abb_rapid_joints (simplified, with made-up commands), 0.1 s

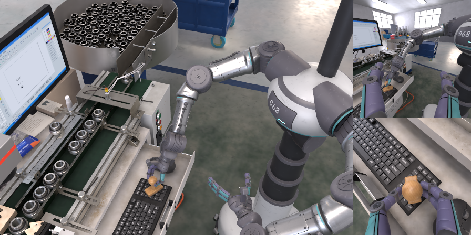R joints 78 22 58 66 -123 -33 157, 472 -139 773, 51 5 -86, 11 -99 0, 27, tips 0 -20 97, 8 18 97, -8 18 97. L joints 111 42 36 80 29 -79 -39, 353 115 1036, -20 -98 -7, -98 21 -7, 83, tips 0 50 96, 8 -49 97, -8 -49 97. Torso joints 335. Camera 675 498 1743, -30 -64 -71, -90 43 -1
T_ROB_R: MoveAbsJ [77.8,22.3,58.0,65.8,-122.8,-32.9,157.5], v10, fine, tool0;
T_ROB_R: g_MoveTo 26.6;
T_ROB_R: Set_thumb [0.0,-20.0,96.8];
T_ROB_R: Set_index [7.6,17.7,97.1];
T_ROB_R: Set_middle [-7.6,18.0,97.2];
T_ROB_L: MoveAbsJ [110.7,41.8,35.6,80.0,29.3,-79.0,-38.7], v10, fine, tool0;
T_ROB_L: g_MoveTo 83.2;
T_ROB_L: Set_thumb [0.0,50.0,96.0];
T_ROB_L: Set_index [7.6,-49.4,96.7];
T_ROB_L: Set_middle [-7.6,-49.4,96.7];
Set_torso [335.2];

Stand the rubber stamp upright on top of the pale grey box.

T_ROB_R: g_MoveTo 9.7;
T_ROB_R: Set_thumb [0.0,-4.0,90.8];
T_ROB_R: Set_index [7.6,8.8,94.1];
T_ROB_R: Set_middle [-7.6,9.0,94.2];
